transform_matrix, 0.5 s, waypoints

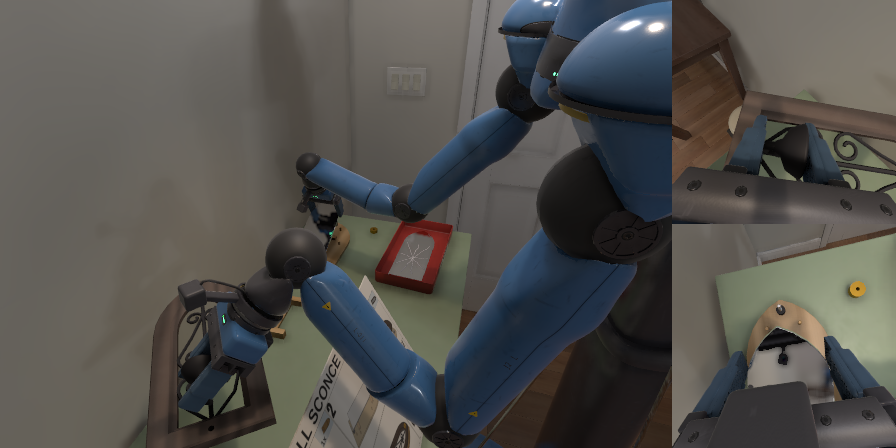R 563 -511 117, -6 -45 -89, -99 13 0, 89. L 519 309 316, 57 42 -71, 55 -83 -5, 39. Base. Camera 240 587 766, 22 -82 -53, -97 -23 -4
right matrix: -0.119 -0.991 -0.063 0.563 -0.883 0.135 -0.450 -0.511 0.455 0.002 -0.891 0.117; gripper: 0.089
left matrix: 0.610 0.549 0.572 0.519 0.359 -0.834 0.419 0.309 0.707 -0.050 -0.706 0.316; gripper: 0.039
base: 0.000 0.000 0.000

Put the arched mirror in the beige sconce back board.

right matrix: -0.132 -0.991 -0.023 0.560 -0.976 0.133 -0.173 -0.531 0.174 -0.001 -0.985 0.062; gripper: 0.080
left matrix: 0.612 0.546 0.571 0.519 0.363 -0.836 0.410 0.309 0.702 -0.043 -0.711 0.317; gripper: 0.030
base: 0.000 -0.001 -0.001
